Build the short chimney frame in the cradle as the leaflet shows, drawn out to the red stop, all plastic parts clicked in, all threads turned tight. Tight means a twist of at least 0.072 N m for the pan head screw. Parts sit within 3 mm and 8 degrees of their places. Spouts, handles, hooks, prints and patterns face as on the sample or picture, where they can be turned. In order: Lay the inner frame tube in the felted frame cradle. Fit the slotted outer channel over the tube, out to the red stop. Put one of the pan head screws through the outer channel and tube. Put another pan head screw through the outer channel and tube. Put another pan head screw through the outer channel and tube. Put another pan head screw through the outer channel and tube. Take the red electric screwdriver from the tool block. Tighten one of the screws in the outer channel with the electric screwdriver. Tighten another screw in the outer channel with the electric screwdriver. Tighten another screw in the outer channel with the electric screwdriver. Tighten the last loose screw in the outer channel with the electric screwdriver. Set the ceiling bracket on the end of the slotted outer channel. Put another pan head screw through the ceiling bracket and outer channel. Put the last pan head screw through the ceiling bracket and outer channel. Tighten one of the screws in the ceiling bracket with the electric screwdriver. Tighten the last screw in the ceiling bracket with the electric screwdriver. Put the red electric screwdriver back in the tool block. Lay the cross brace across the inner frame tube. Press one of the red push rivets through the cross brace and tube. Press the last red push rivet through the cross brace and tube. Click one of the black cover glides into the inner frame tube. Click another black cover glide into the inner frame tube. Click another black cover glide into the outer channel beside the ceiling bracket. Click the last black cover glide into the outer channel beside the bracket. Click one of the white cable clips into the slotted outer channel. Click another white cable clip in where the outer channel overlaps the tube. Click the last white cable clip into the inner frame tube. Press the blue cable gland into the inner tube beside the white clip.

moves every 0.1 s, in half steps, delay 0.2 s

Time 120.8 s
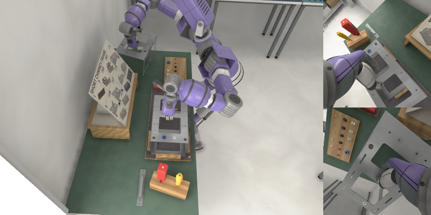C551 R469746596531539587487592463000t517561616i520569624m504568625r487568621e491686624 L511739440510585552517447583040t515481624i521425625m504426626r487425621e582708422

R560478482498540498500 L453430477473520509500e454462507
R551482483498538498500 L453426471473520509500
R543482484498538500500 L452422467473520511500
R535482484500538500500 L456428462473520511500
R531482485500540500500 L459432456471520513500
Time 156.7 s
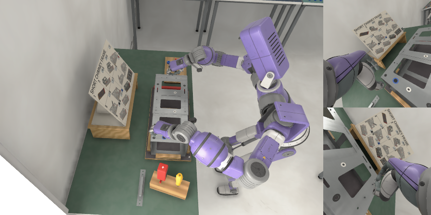C551 R520749510479594528404487474000t517535606i519554608m506544568r490541560e594749549 L505741405498598519581513443040t515481624i521425625m504426626r487425621e586708340

R460502408496490500500 L483528548504526502500
R460504406498492500500 L489520533502518502500
R461506410498494500500 L496510517502508500500
R462510407496496500500
R462516407t500503498
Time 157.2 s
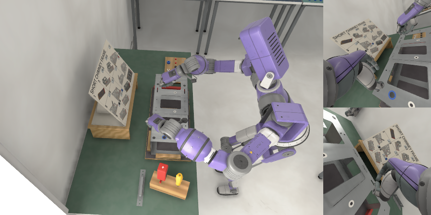C551 R509749484477594524407486467000t517535606i519554608m506544568r490541560e579749530 L501747417502597522567515427040t515481624i521425625m504426626r487425621e577713349

R462520407496500502500t501504498r500500499
R465526413t501505498i501497499m500500499
R470530427i501496498m500500498r500501498e486496445
R479532450498500500500
R489532471m500501498r500501498
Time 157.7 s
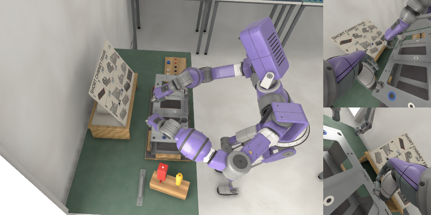C551 R499755460477595522407485467000t518536606i519555609m506544567r490542559e572749511 L501747417502597522567515428040t515481624i521425625m504426626r487425621e577713349

R497522490t500504498i500496498
Rt500503498i500497498m500500501r500499500
Rr500499502
Rm500499502
Ri500497499m500500502
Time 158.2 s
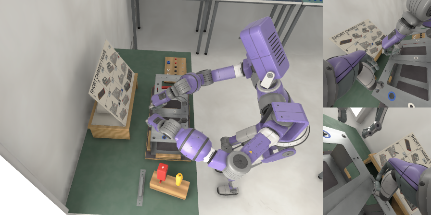C551 R498760456477595521407485467000t518536606i519555609m506544566r490542558e572750508 L501747417502597522567515428040t515481624i521425625m504426626r487425621e577712349

hold
hold
R500502498
hold
R500504498
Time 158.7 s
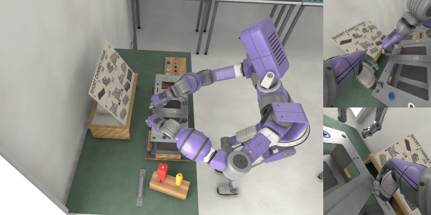C551 R498760456477595521407484467000t518536606i519555609m506544568r490542560e572750509 L501747417502597522567515428040t515481624i521425625m504426626r487425621e577712349

R500504500
hold
R500502502
hold
R500502502
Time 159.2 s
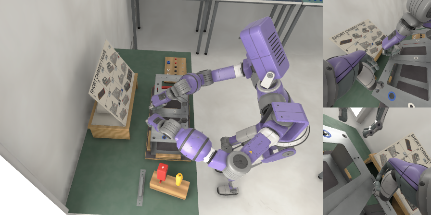C551 R498761456477595521407485467000t518536605i519555609m506544568r490542560e573750509 L501747417502597522567515428040t515481624i521425625m504426626r487425621e577712349

R500502498
hold
hold
R500502502t500501500i501497498r500500501
R500504502
R500504500502500498500
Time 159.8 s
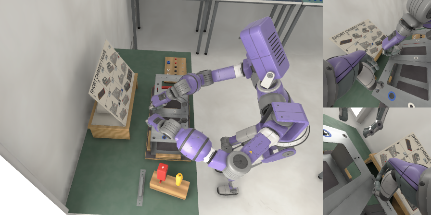C551 R497761456477595521407485467000t518536605i519555609m506544568r490542560e573750508 L501747417502597522567515428040t515481624i521425625m504426626r487425621e577712349

R498504498505500487500
R496504498508500477500
R496504500506500483500t500503499
R498502500503500494500i500496499m500500499r500500499
Ri500498499
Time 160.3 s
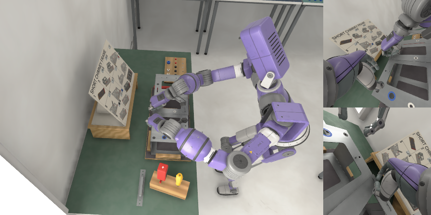C551 R497762456487596525406496467000t517536606i519554608m506544568r490542560e570746505 L501747417502597522567515428040t515481624i521425625m504426626r487425621e577712349

Ri500497499
Rm500500501
Rr500500501
hold
Rt500499501i500502500m500500502r500499502
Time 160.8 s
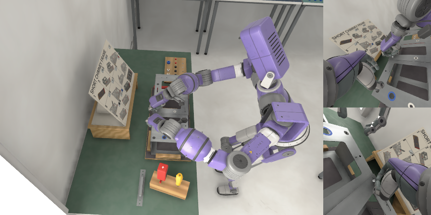C551 R497762456488596526406497467000t517538605i519551607m506544567r490542560e570746504 L501747417502597522567515428040t515481624i521425625m504426626r487425621e577712349

Rt500495501i499507500m500500502r500499504
Rt500493502i499511500m500500502r500499505
Rt500493502m500500502
Rt500497500m500500502
Rm500500502
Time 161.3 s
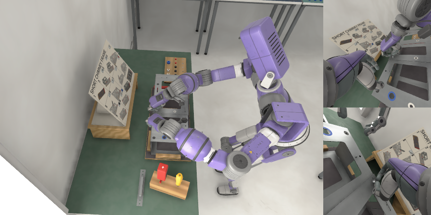C551 R497762456488596526406497467003t517533607i518560607m506544570r490540565e570746504 L501747417502597522567515428040t515481624i521425625m504426626r487425621e577712349

Rm500500504
hold
hold
R502500498504496502500
R502500498509494505500
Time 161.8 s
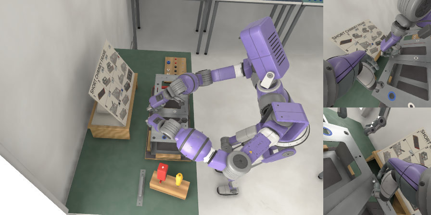C551 R497762456488596526406497467006t517532606i518563608m506544574r490540566e570746504 L501747417502597522567515428040t515481624i521425625m504426626r487425621e577712349

R502500496511494507500
R504502496513492507500
R503500494513492507500
R502500496513492507500
R502500496513492507500
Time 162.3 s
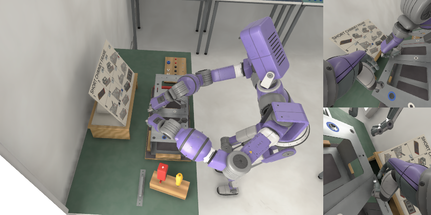C551 R498762455481592534408496460006t517532606i518563608m506544575r490540566e570746505 L501747417502597522567515428040t515481624i521425625m504426626r487425621e577712349

R504502496513492507500
R504502496511492507500
R502502496511494507500
R502504498509496505500
R502504498
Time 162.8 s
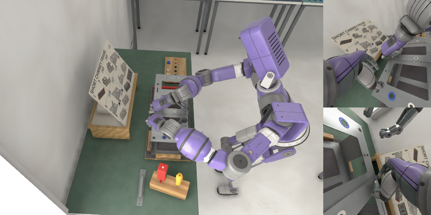C551 R498762454472586543412495453006t517532606i518563608m506544575r490540566e570746505 L501747417502597522567515428040t515481624i521425625m504426626r487425621e577712349

R500504500502498500500
hold
R500500500500500500500
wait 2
Rt500503500i500497500
Rt500505500i500495500
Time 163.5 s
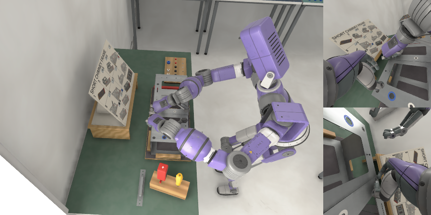C551 R498762454471585544412495452006t517532606i518563608m506544575r490540566e570747505 L501747417502597522567515428040t515481624i521425625m504426626r487425621e577712349

hold
Ri500495500
Ri500495500
Rt500501500i500495500
Rt500497500i500499500
Rt501500499i501498498m500500499
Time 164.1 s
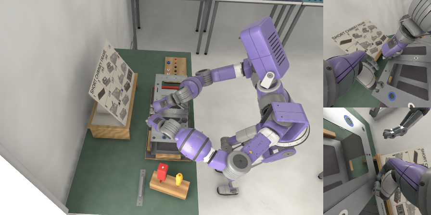C551 R498762454471585544412495452000t517536606i519556608m506544575r490540566e570747505 L501747417502597522567515428040t515481624i521425625m504426626r487425621e577712349

Rt501502498i501497497m500500497r500500497
Rt501504498i501496498
Rm500500497r500500497
Rm500500497r500500497
Rm500500497
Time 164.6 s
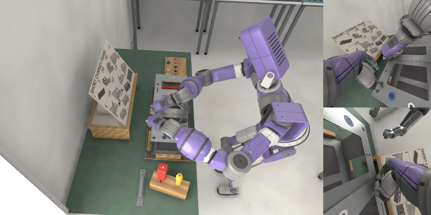C551 R498762454471585544412495452000t518535606i519555607m507544572r490540563e570747505 L501747417502597522567515428040t515481624i521425625m504426626r487425621e577712349

Rm500500497r500500497
R500500500498500500500m500500497r500501497
R500500500496500498500
R500500502492500497500t500504498m500500497
R498498502489500495500m500501498r500501499
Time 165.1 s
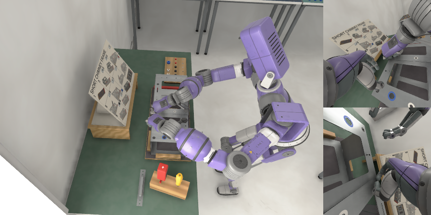C551 R498762454471585543412495452000t518535606i519554608m507544567r490541558e570747505 L501747417502597522567515428040t515481624i521425625m504426626r487425621e577712349

R498498502485500493500
R498498502481500492500
R498496502479500490500
R498496504477500490500
R496496504475500488500
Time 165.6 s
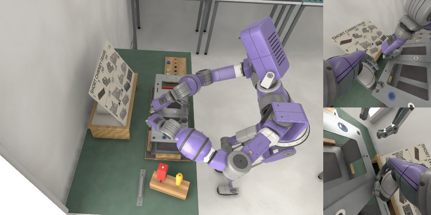C551 R498762454477593530412493453000t517535606i519554608m507545565r490542557e571748507 L501747417502597522567515428040t515481624i521425625m504426626r487425621e577712349

R496498504473500489500
R496498504473500487500
R499498506473500487500e506504516
R498496504471500489500
R496498504473500489500
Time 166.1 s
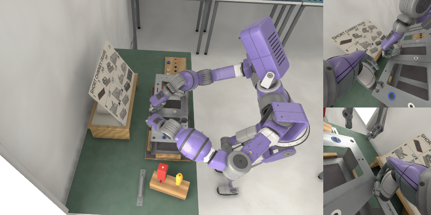C551 R498761454488599505411492454000t517535606i519554608m507545565r490542557e572749510 L501747417502597522567515428040t515481624i521425625m504426626r487425621e577712349

R496500504475500487500
R498500504475500488500
R498500504477502490500
R498500504481500492500
R498500502485500493500
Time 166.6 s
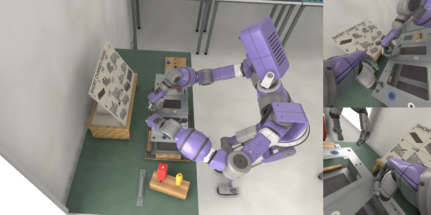C551 R498761454499598481410490457000t517535606i519554608m507545565r490542557e574752512 L501747417502597522567515428040t515481624i521425625m504426626r487425621e577712349

R498500502487500495500
R500500502492500497500
R500500502494500497500
hold
R500500500500500500500
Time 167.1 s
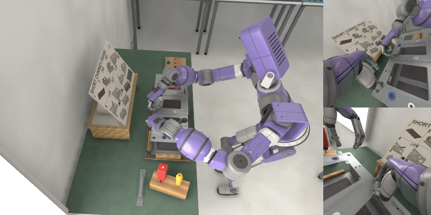C551 R498761455503595470410490458000t517535606i519554608m507545565r490542557e575753512 L501747417502597522567515428040t515481624i521425625m504426626r487425621e577712349

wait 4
R500502502
hold
hold
R500502500
hold
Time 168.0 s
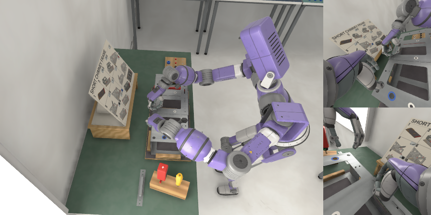C551 R498761455503595470410490458000t517535606i519554608m507545565r490542557e575753512 L501747417502597522567515428040t515481624i521425625m504426626r487425621e577712349

hold
R500502502
R500502500
hold
R500502498
R500502500
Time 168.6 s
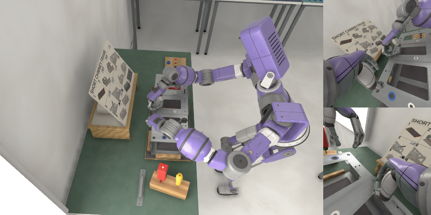C551 R498762455503595470410490458000t517535606i519554608m507545565r490542557e575753512 L501747417502597522567515428040t515481624i521425625m504426626r487425621e577712349

hold
Rt501504499i500496498
Rt502503499i500497498
Rt501502500i500497499m500499501r500500501
Rt501502499m500499502r500499502
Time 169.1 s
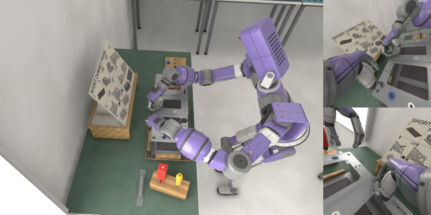C551 R498762455503595470410490458000t517535606i519555608m507545565r490542557e575753512 L501747417502597522567515428040t515481624i521425625m504426626r487425621e577712349

hold
Rm500500502r500499502
hold
R500502500
hold
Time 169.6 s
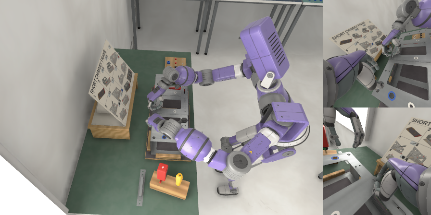C551 R498762455503595470410490458000t518535607i519554608m507544567r490541560e575753512 L501747417502597522567515428040t515481624i521425625m504426626r487425621e577712349

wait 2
Rt500501499i500499499
Rt499500500i500499500
Rt500499500i500501500
Rt500498500i500502500
Rt501497500i500503500
Rt500494501i499508500m500500502r500500502
Rt500497500r500499504
Rt499499500m500500505r500499504
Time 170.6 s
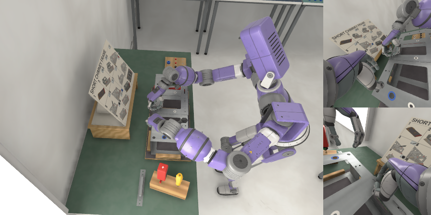C551 R498762455503595470410490458002t518533606i519557608m507544568r490541560e575753512 L501747417502597522567515428040t515481624i521425625m504426626r487425621e577712349

Ri500501499m500500505r500500503
Rr500500502
hold
hold
R500488500i500501500
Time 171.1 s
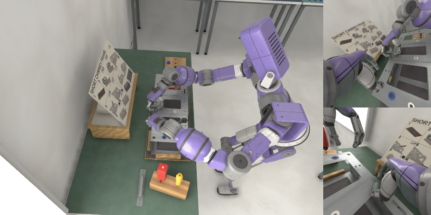C551 R498762455503595470410490458007t517531607i518562608m507544574r490540565e575753512 L501747417502597522567515428040t515481624i521425625m504426626r487425621e577712349

R502474504
R506464516502498502500
R511462533504498502500
R520464560506496503500
R527470584511496505500
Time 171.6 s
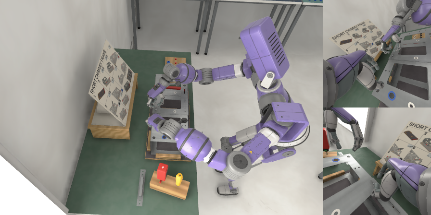C551 R499755459503596472410490457008t517531607i518563608m507544574r490540566e574751515 L501747417502597522567515428040t515481624i521425625m504426626r487425621e577712349

R532476593511494507500
R534480593511494507500
R534484595513494505500
R534486595513494505500
R532490595511492507500
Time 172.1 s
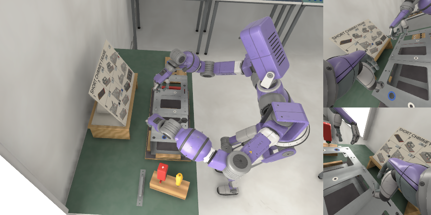C551 R507749484498598482413489452008t517531607i518563608m507544574r490540566e581750532 L501747417502597522567515428040t515481624i521425625m504426626r487425621e577712349

R534492595513492507500
R536496597513492507500
R536500595513492509500
R536506597513492509500
R536510595513490509500
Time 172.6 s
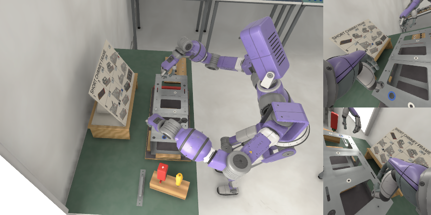C551 R517747511491599493418489444008t517531607i518563608m507544574r490540566e594749548 L501747417502597522567515428040t515481624i521425625m504426626r487425621e577712349

R538518593513490511500
R537528589513492511500
R541542586513494511500
R542552578513494511500
R542562572513496509500
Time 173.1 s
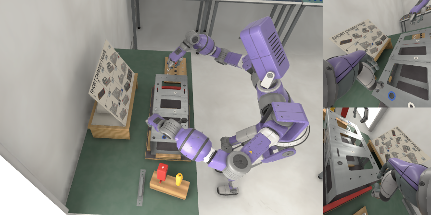C551 R527754536481598504424488437008t517531607i518563608m507544574r490540566e613750560 L501747417502597522567515428040t515481624i521425625m504426626r487425621e577712349

R539568566513498509500
R538574558511500509500
R540582554511500509500e571540485
R539586550511500509500e564544475
R535586547509502507500
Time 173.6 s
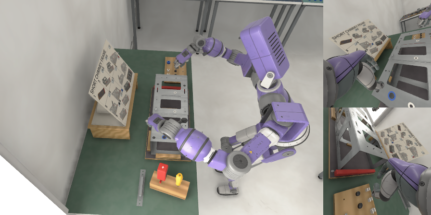C551 R538773554471595514426488434008t517531607i518563608m507544574r490540566e635757562 L501747417502597522567515428040t515481624i521425625m504426626r487425621e577712349

R533586543509502507500
R526578536509500505500
R519564524504500504500
R509546511502500502500
R502522504
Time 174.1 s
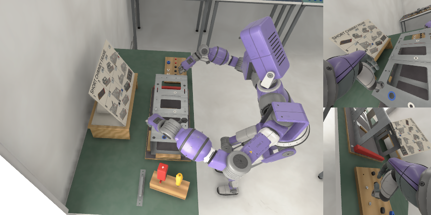C551 R545794565466592521427487433008t517531607i518563608m507544574r490540566e647765555 L501747417502597522567515428040t515481624i521425625m504426626r487425621e578712349

hold
R500500498
hold
hold
hold
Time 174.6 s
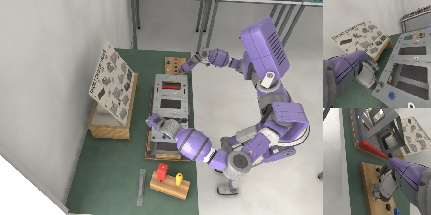C551 R545797565465591521427488433008t517531607i518563608m507544574r490540566e648766554 L501747417502597522567515428040t515481624i521425625m504426626r487425621e578712349

hold
R500510500
R502520500500502500500
R502520500
R500516500
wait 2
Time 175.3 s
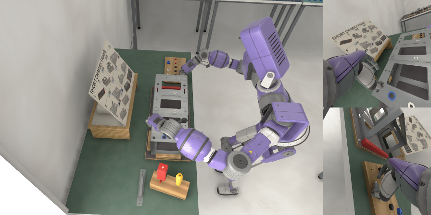C551 R546801565466591521426488434008t517531607i518563608m507544574r490540566e648768553 L501747417502597522567515428040t515481624i521425625m504426626r487425621e577712349

Rt500503500i500498500
Rt500505500i500495500
hold
R500502500i501495500
Ri501495500
Rt501496500i501495500
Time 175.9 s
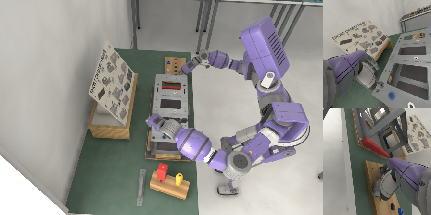C551 R546801565466591521426488434001t517536606i518559608m507544574r490540566e648768553 L501747417502597522567515428040t515481624i521425625m504426626r487425621e577712349

Ri500495500
Rt501499500i500499499
Rt500504499i500498498m500500498r500500498
Rt501504499m500500497r500500497
Rt501504499
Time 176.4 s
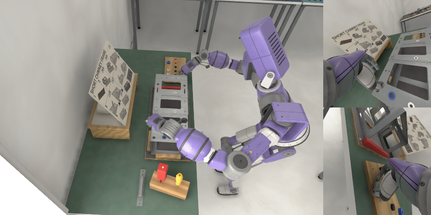C551 R546801565466591521426488434000t517534606i519554608m507544574r490540565e648768553 L501747417502597522567515428040t515481624i521425625m504426626r487425621e577712349

Ri501496498m500500497r500500497
Rm500500497r500500497
Rm500500497
Rm500500497r500501497
R500500500 L502498500
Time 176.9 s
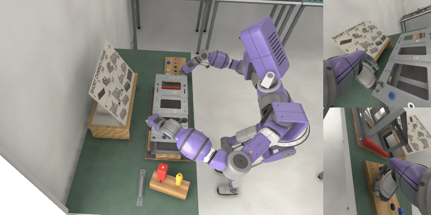C551 R546801565466591521426488434000t517535606i519554607m507544569r490540561e648768553 L501747417502597522567515428040t515481624i521425625m504426626r487425621e577712349

R500494500m500500497 L514488501496498504500
R500488500i500497499r499501499 L530482499493494509500
R500480500t500502499i500498499m500500499r500501500 L558494496487492513500
R500474496m500500501r500500501 L580510496482490518500
R499458486m500500502r500500502 L586510497480490520500
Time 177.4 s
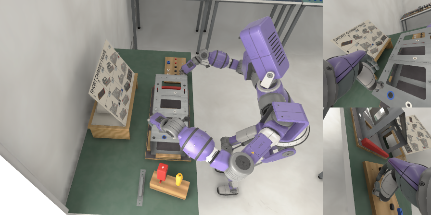C551 R546800565466591521426488434000t518535606i519554608m507544565r490542558e648767553 L506745416496598518569516429040t515481624i521425625m504426626r487425621e583710343

R495440474 L580504496482492518500e547488465
R490422463498500498500 L562502496485494514500e534490476
R487412451 L540502498491496509500e521494486
R486412445498498500500 L518502500e510496495
R486414443498498500500e466472518 L506502499e502500500
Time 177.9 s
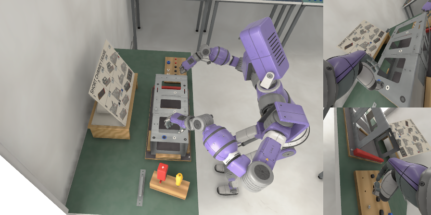C551 R544784558466592521426488434000t518535606i519554608m507544567r490542560e645763558 L525746414479598502572517432040t515481624i521425625m504426626r487425621e594708334

R486418441496498498500e458474518
R487420435
R485422431498498498500
R484430425496498498500
R484444419496496498500
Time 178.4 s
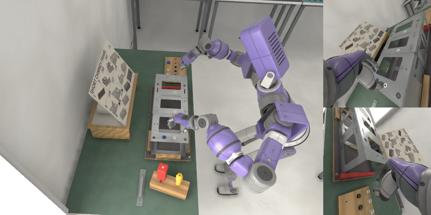C551 R541760541467592519427487433000t518535606i519554608m507544567r490542560e634753564 L527746414479598501572516432040t515481624i521425625m504426626r487425621e595708334

R483454409496496498500e429484493
R484472403494496499500t500503499i501497499m500500501
R487486397494496499500
R493496396
R497500396496498500500
